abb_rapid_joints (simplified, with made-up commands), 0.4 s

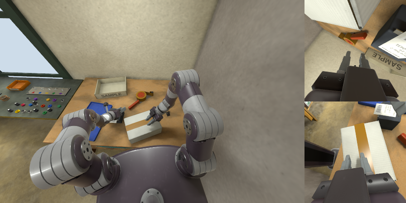R joints -4 28 39 100 -113 -43 18, 357 -25 169, -14 62 -77, 97 23 1, 30. L joints 17 8 97 54 -64 -46 -130, 507 173 151, 71 -46 -53, 28 88 -38, 30. Torso joints 793. Base. Camera 16 -10 870, 60 -8 -80, -13 -99 0
T_ROB_R: MoveAbsJ [-4.4,27.6,39.1,100.1,-113.1,-43.3,18.4], v10, fine, tool0;
T_ROB_R: g_MoveTo 30.3;
T_ROB_L: MoveAbsJ [16.7,8.1,96.5,53.7,-63.9,-45.7,-130.1], v10, fine, tool0;
T_ROB_L: g_MoveTo 30.3;
Set_torso [792.9];
Set_base [0.0,0.0,0.0];

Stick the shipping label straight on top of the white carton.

T_ROB_R: MoveAbsJ [-4.3,27.7,39.7,99.4,-113.1,-43.4,18.4], v10, fine, tool0;
T_ROB_L: MoveAbsJ [36.7,20.4,92.5,67.7,-59.4,-72.6,-125.9], v300, fine, tool0;
Set_torso [794.1];
Set_base [0.2,0.0,0.0];
